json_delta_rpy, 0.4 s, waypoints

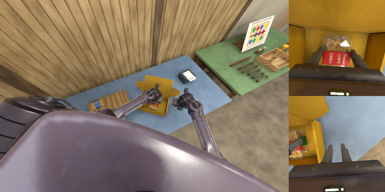R 511 -92 124, 21 3 -98, 11 -99 0, 22. L 511 93 63, 20 3 -98, 11 -99 0, 77. Base. Camera 117 25 877, 44 18 -88, 38 -93 0

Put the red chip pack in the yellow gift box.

{"right": {"position": {"x": -0.4, "y": 0.6, "z": 0.4}}, "left": {"position": {"x": 0.0, "y": 0.0, "z": -24.0}, "rotation": {"roll": -0.1, "pitch": -0.2, "yaw": 0.0}, "grip": 0.84}, "base": {"forward": 0.1, "left": -0.1, "turn_left": 0.0}}
